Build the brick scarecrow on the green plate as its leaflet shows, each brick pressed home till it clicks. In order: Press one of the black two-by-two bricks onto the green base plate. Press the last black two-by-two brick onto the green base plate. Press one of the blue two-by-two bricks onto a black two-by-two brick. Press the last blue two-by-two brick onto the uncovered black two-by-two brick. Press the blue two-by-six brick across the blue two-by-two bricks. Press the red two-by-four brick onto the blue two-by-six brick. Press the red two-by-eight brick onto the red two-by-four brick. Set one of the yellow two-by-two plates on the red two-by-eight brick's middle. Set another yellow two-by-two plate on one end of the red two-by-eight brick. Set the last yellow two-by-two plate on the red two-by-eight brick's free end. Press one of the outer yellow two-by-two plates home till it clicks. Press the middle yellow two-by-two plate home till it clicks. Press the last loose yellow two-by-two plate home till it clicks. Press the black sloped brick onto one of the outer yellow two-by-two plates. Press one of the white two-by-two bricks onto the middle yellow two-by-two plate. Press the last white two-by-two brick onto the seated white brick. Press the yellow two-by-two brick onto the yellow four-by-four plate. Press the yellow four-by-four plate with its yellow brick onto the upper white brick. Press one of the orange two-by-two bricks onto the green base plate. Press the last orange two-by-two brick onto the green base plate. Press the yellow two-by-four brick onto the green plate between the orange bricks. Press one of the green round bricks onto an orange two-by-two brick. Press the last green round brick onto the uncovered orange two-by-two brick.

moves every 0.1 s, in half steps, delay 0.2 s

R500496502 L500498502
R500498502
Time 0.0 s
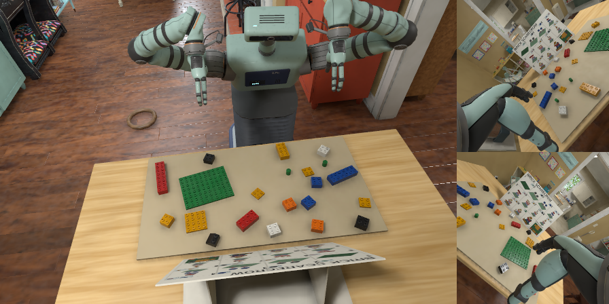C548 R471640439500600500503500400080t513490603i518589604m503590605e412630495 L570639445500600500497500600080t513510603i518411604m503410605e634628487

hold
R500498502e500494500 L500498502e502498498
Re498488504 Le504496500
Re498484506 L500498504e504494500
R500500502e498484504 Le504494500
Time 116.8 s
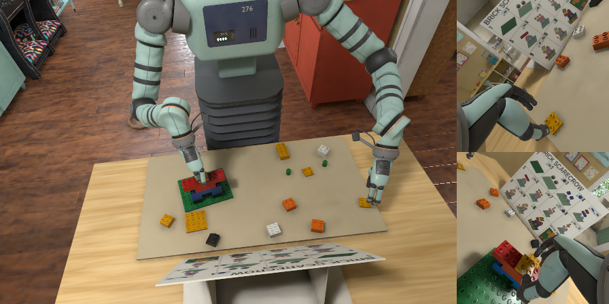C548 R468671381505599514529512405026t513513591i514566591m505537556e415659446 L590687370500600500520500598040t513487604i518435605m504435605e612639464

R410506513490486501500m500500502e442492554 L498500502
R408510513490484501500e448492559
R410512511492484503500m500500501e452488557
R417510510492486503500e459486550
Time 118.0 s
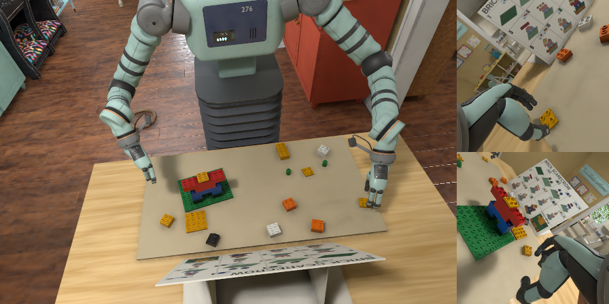C548 R428675385500600500551500414028t513511591i513567591m505537562e392654469 L590691370500600500515500599040t513487604i518435605m504435605e611641464

hold
L502498502
hold
R502498500
hold
R500496502
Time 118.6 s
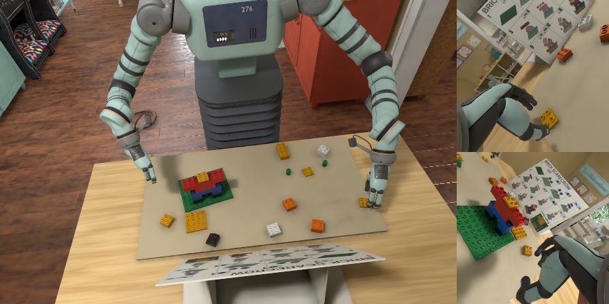C548 R429675385500600500551500414028t513511591i513567591m505537562e392654469 L590691370500600500515500599040t513487604i518435605m504435605e611641464

Li500498501
Lt500505501i499493501m500508497
R500498502 Lt499514501i497485501m500522483
Lt500519500i496482499m501526467
Lt500517498i496485497m502518464
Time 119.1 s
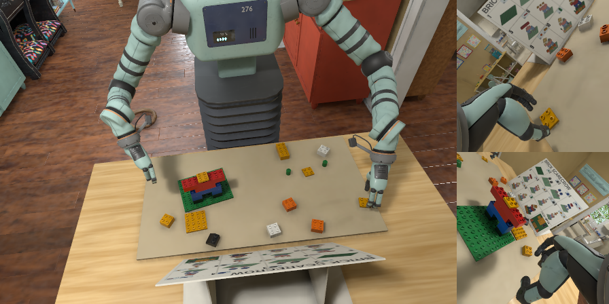C548 R429675385500600500551500414028t513511591i513567591m505537562e392654469 L590691370500600500515500599043t513490605i517430606m504440603e611641464

hold
Li499496499m500501491
Lm500500496
Lm500500498
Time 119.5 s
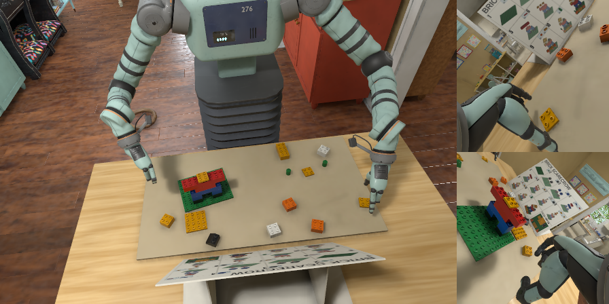C548 R429675385500600500551500414028t513511591i513567591m505537562e392654469 L590691370500600500515500599059t513509604i513412604m505463565e611641464

hold
L500498502t500493501i500508501
L498504502t500490498i500514494
L498512502t500487493i500515489
L498516502t500488487i500512487
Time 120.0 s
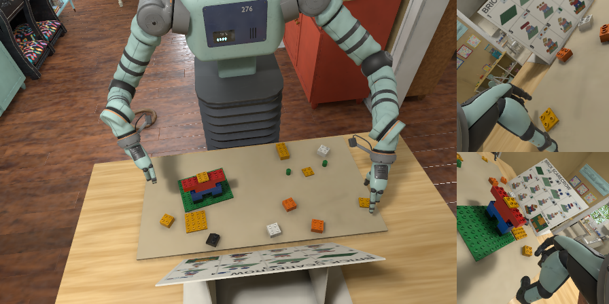C548 R429675385500600500551500414028t513511591i513567591m505537562e392654469 L590691370500600500515500599054t513506604i513416605m505463562e611641464

L500518502t500489489i500508493
L500518502t499495493i500503497
L500516502t500497497i501502499
L500518502t500501500i500502500
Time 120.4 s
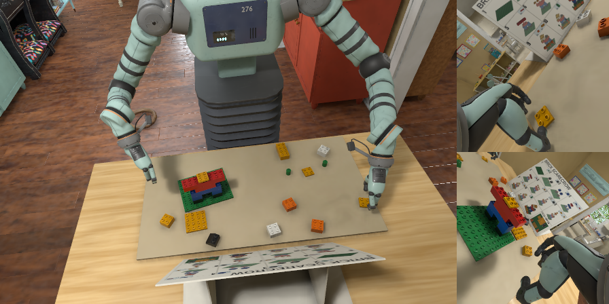C548 R429675385500600500551500414028t513511591i513567591m505537562e392654469 L590696370500600500515500599030t513490592i513433592m505463562e610643464

L500518502t500497499i500505499m500500499
L500516502t500498500i500501500m500501500
L500512502i500499500m500500501
L500508502m500500501
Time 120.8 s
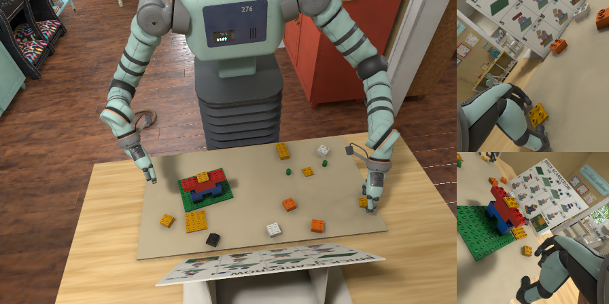C548 R429675385500600500551500414028t513511591i513567591m505537562e392654469 L590700370500600500515500599026t513488591i513436591m505463562e608644464

L500504502
L500502502
hold
hold
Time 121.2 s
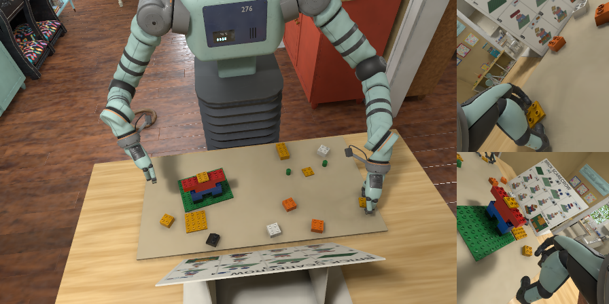C548 R429675385500600500551500414028t513511591i513567591m505537562e392654469 L590702370500600500515500599025t513487591i513435591m505463563e607645464

L500498502t501497500i500503501
L500496502t501491500i501508501
Lt501494500i500501500
Lt500498499i500503499m500500498
Lt500499499i500503499m500500497
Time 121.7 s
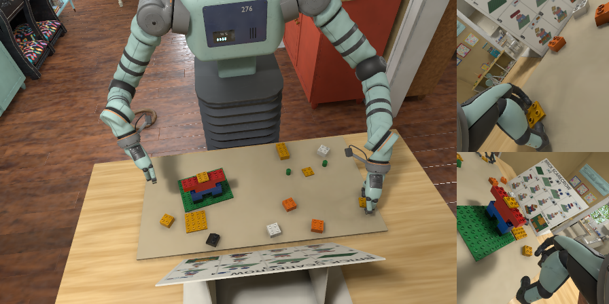C548 R429675385500600500551500414028t513511591i513567591m505537562e392654469 L590702370500600500515500599021t513484591i513437592m505463563e607645464

hold
L500494500t500498500m500500497
L500492500t500497500i500503500
L500486502t500496499m500500497
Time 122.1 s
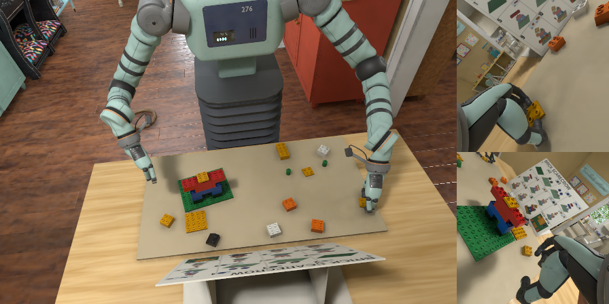C548 R429675385500600500551500414028t513511591i513567591m505537562e392654469 L590702370500600500515500599017t514481590i514440591m505463560e607645464

L498480502t501496499i501503499
L492468503500498500500t501496499i501504499m500500497
L481458504500496500500
L451462509500494500500i500504499
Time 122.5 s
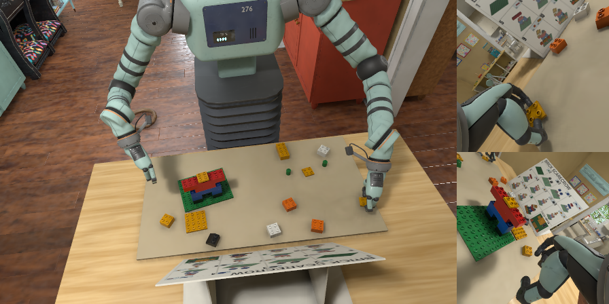C548 R429675385500600500551500414028t513511591i513567591m505537562e392654469 L590699370500600500515500599016t514481590i514441591m505463557e608644464

L422470514502490502500m500499499
L408472517502488502500
L404472516500488502500
L402472516502490502500
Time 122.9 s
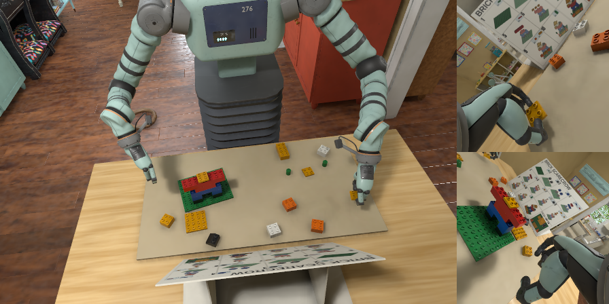C548 R429675385500600500551500414028t513511591i513567591m505537562e392654469 L579692372499600500509500600016t514481591i514441591m505463555e607646464

L404474516502490502500e442534482
L404474516502488504500e436534481
L404474516502488504500
L404472516504490502500
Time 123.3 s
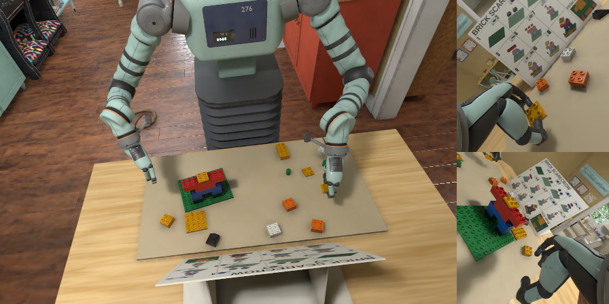C548 R429675385500600500551500414028t513511591i513567591m505537562e392654469 L560687375498600501502499600016t514481591i514441591m505462554e596653462

L404472516504490502500
L404474516504490504500
L404474514504490504500e422510476
L404476514504490504500e439496466
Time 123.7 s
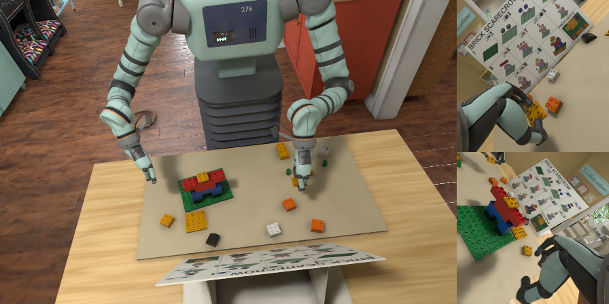C548 R429675385500600500551500414028t513511591i513567591m505537562e392654469 L536681379495600503492497600016t514481591i514441591m505462554e580659457

L404476514503490506500e456482453
L404476512503490506500e459474448
L406476513504490504500e453468445
L406476513506490505500e447466446
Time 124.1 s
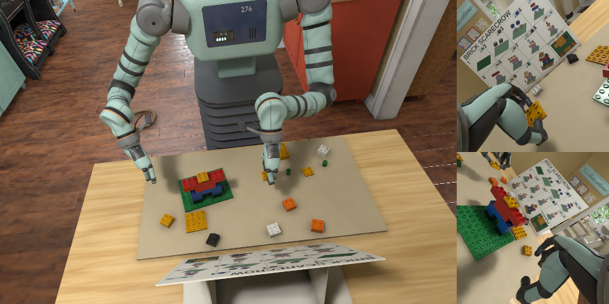C548 R428675385500600500551500414028t513511591i513567591m505537562e392654469 L514676382491599505484494598016t514481591i514441591m505462554e566658449

L406478511506490505500e429472463
L409480509504490504500e426474472
L419486508502490504500e445464466
L451504505e479468468
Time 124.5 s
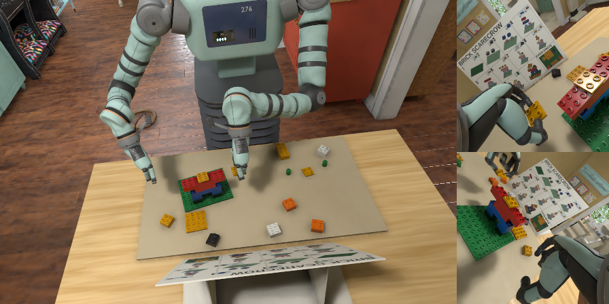C548 R429675385500600500551500414028t513511591i513567591m505537562e392654469 L495672384488599507477490597016t514481591i514441591m505462554e553652439

L484518502500498502500e502484484
L500514502e505496494
hold
L502498502
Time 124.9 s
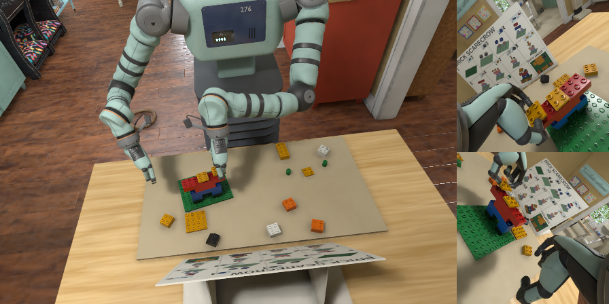C548 R428675385500600500551500414028t513511591i513567591m505537562e392654469 L480673385486599508471489595016t514481591i514441591m505462554e546646433

hold
hold
hold
hold
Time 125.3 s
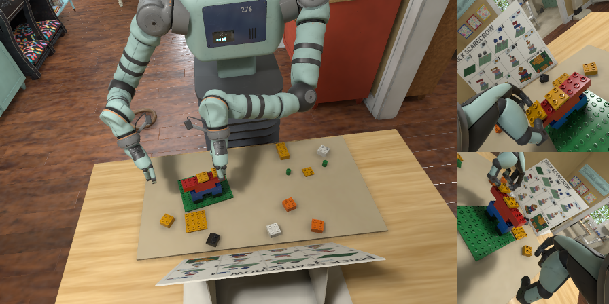C548 R429675385500600500551500414028t513511591i513567591m505537562e392654469 L480674385486599508471489595016t514481591i514441591m505462554e546646433

hold
hold
L504498502
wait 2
L502496502
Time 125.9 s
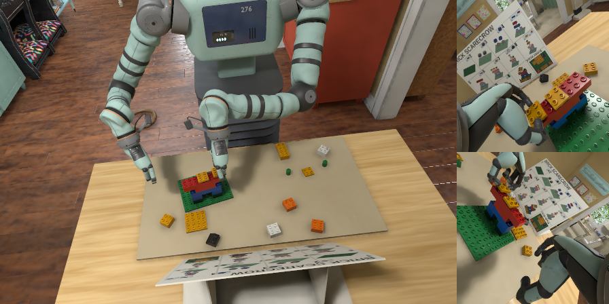C548 R429675385500600500551500414028t513511591i513567591m505537562e392654469 L480674385486599508471488595016t514481591i514441591m505462554e546646433

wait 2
L502502502502498498500
L504506502502496496500e497490492
L504504502e503486486
L502500500e505488486
